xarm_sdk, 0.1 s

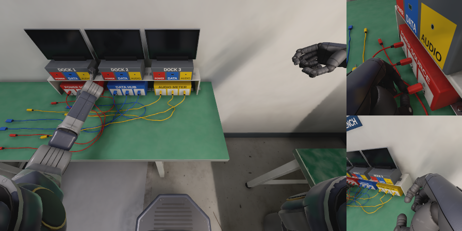R 480 -384 1142, -16 81 -56, 98 20 0, 11, tips 17 29 107, 18 66 108, 6 43 74, -10 40 66, -22 39 60. L 657 455 826, 52 1 -86, 1 -100 0, 0, tips 18 -37 107, 19 -57 108, 6 -44 74, -10 -40 66, -22 -39 60. Base. Head 0 54. Camera 107 -1 1411, 59 0 -81, 0 -100 0
right.set_servo_cartesian([480.1, -383.9, 1142.4, -180.0, -55.9, 101.3])
right.set_gripper_position(97)
right.move_thumb(17.5, 28.7, 106.8)
right.move_index(17.9, 65.9, 107.5)
right.move_middle(6.0, 43.3, 74.3)
right.move_ring(-9.8, 40.2, 66.2)
right.move_little(-21.5, 38.9, 59.9)
left.set_servo_cartesian([656.9, 454.5, 825.7, -179.8, -31.2, 0.4])
left.set_gripper_position(0)
left.move_thumb(17.5, -37.0, 106.5)
left.move_index(18.5, -56.6, 108.2)
left.move_middle(6.0, -43.7, 73.9)
left.move_ring(-9.7, -39.9, 65.8)
left.move_little(-21.7, -39.0, 59.7)
base.move(0.0, 0.0, 0.0)
head.move(0.1, 54.0)

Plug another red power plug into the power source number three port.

right.set_servo_cartesian([480.2, -383.9, 1142.4, -180.0, -55.9, 101.3])
right.set_gripper_position(102)
right.move_thumb(17.5, 28.6, 106.8)
right.move_index(17.6, 65.3, 107.6)
right.move_middle(6.0, 43.3, 74.6)
right.move_ring(-9.6, 40.3, 66.4)
right.move_little(-21.3, 39.3, 59.9)
left.set_servo_cartesian([658.4, 454.6, 826.2, -179.9, -31.2, 0.5])
left.move_thumb(17.5, -37.7, 106.3)
left.move_index(18.7, -52.5, 108.1)
left.move_middle(5.8, -43.0, 73.5)
left.move_ring(-9.8, -39.8, 65.8)
left.move_little(-21.5, -39.1, 59.8)
base.move(0.2, 0.0, 0.0)
head.move(-0.1, 53.8)
